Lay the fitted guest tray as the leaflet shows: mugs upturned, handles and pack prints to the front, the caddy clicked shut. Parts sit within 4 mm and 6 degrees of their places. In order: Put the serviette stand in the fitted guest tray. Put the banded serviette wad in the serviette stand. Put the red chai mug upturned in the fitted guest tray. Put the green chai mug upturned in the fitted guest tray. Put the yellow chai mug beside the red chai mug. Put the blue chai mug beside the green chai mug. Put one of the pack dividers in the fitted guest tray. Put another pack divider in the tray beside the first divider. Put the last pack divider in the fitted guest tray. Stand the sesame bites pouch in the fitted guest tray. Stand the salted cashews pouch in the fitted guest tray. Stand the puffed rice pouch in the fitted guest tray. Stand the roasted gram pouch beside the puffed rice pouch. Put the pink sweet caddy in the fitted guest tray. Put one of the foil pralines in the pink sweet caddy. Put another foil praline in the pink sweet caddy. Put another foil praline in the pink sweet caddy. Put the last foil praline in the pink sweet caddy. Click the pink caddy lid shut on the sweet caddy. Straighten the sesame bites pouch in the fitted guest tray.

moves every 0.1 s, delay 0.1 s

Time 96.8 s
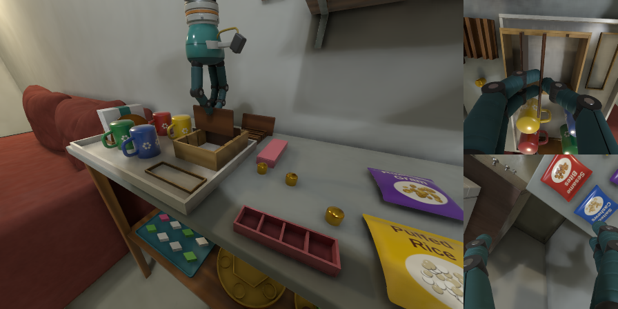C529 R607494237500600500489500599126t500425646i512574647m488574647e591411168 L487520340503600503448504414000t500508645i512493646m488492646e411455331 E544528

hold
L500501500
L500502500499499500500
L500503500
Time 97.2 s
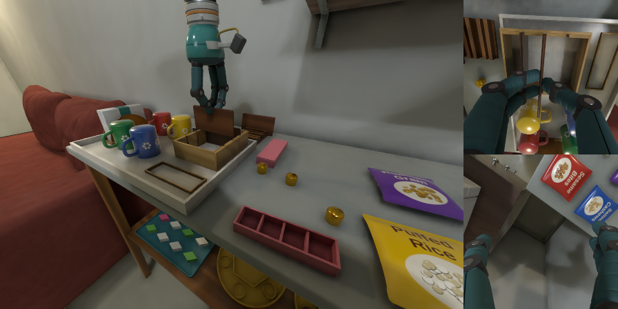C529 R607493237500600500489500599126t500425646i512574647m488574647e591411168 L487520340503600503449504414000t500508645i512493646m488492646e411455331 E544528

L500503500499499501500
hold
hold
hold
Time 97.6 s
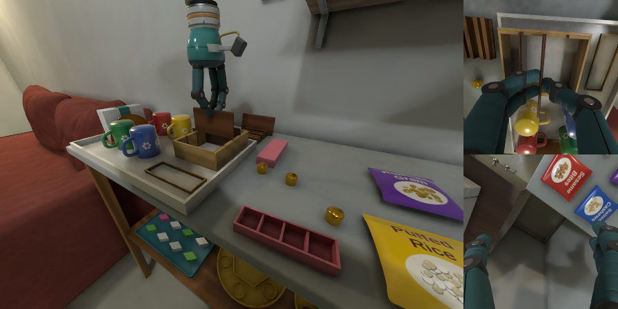C529 R607493237500600500489500599126t500425646i512574647m488574647e591411168 L488521340502600502450502414000t500508645i512493646m488492646e412456332 E544528

L499502500
L499504500
L500505500
L500505500
L500503500
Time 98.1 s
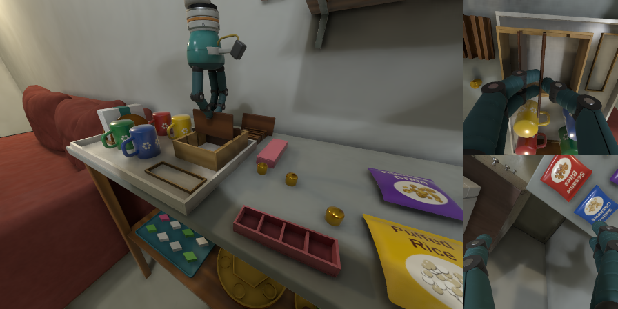C529 R607493237500600500489500599126t500425646i512574647m488574647e591411168 L487523340502600502450502414000t500508645i512493646m488492646e412457332 E544528

hold
hold
L500505500500499500500
L500511499
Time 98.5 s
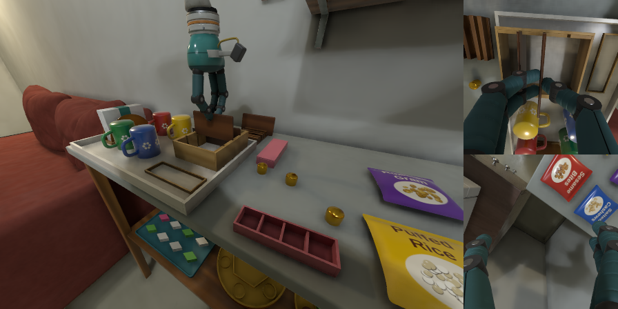C529 R607493237500600500489500599126t500425646i512574647m488574647e591411168 L487524340502600502450503414000t500508645i512493646m488492646e412457332 E544528

L500516499
L500518500
L500517500
L500513500501500500500
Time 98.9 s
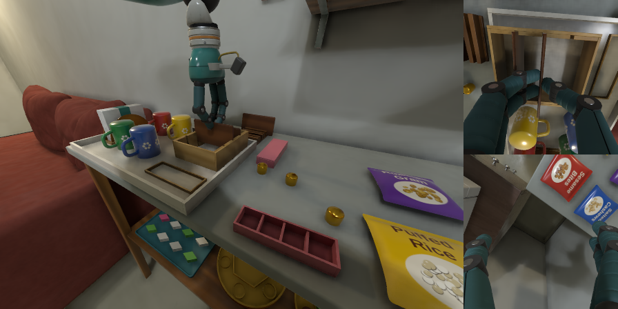C529 R607494237500600500489500599126t500425646i512574647m488574647e591411168 L487531340502600502450502413000t500508645i512493646m488492646e412461332 E544528

L500507500
hold
hold
L500501500t500493497i500506498m500505498
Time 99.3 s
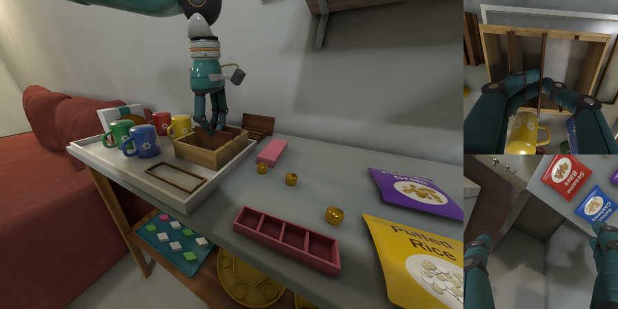C529 R607494237500600500489500599126t500425646i512574647m488574647e591411168 L487533340502600503450503413000t500509645i512492647m488492646e412461333 E544528

Lt500499500i500501500m500501500
Lt500502500i500498500m500498500
Lt500503500i500497500m500497500
Lt500504500i500496500m500496500
Lt500506500i500494500m500494500
Lm500496500
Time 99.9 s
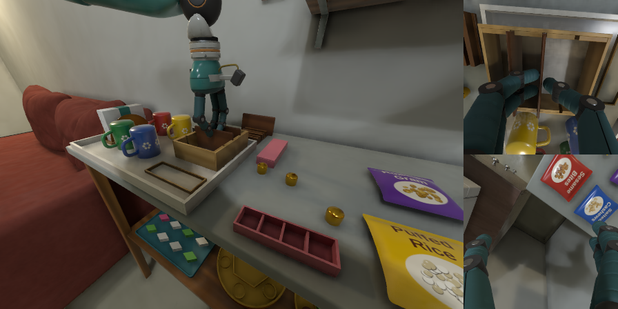C529 R607494237500600500489500599126t500425646i512574647m488574647e591411168 L487533340502600502450503413009t500513645i512488647m488488646e412462333 E544528

Lm500497500
hold
hold
L501491501
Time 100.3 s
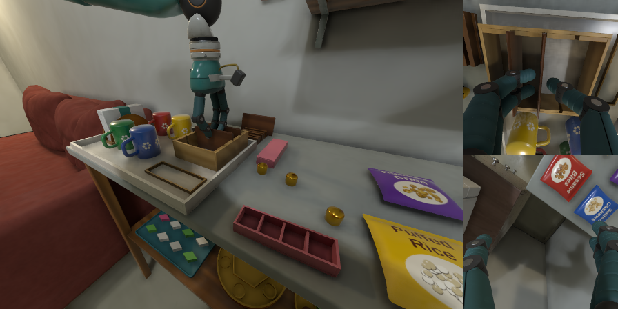C529 R607493237500600500489500599126t500425646i512574647m488574647e591411168 L487533340502600502450503413015t500516645i512485647m488485646e412462333 E544528

L501475501
L507465507
L516465517499501500500
L525472526498501501500
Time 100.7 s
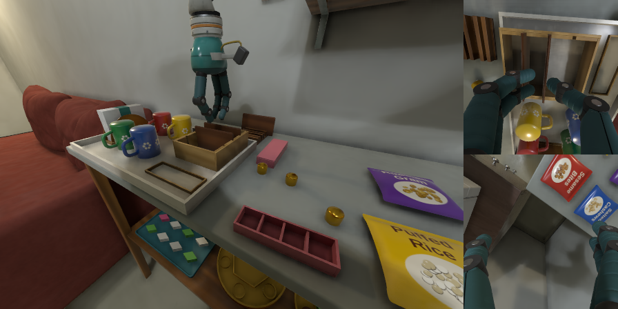C529 R607493237500600500489500599126t500425646i512574647m488574647e591411168 L491521344502600502450503414015t500517645i512485647m488485646e415460334 E544528

L530481532
L533489535499501501500
L534494536
L534501536500501500500
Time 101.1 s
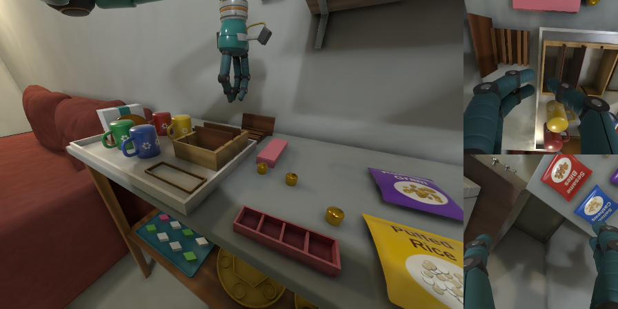C529 R607493237500600500489500599126t500425646i512574647m488574647e591411168 L505514358501600500449500414015t500517645i512485647m488485646e433469341 E544528

L534508535500501501500
L529516530500501501500
L521523522
L511520513
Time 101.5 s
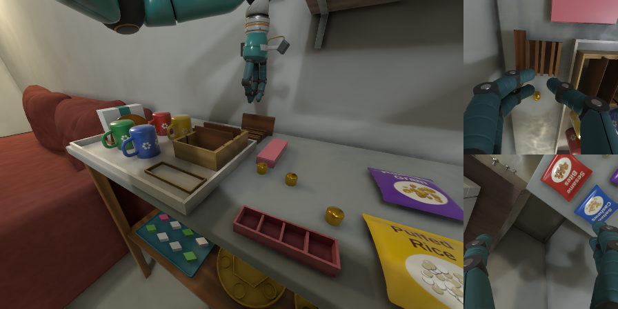C529 R607494237500600500489500599126t500425646i512574647m488574647e590411168 L517521371499600498447498415015t500517645i512485647m488485646e449474343 E544528

L504510506
hold
hold
hold
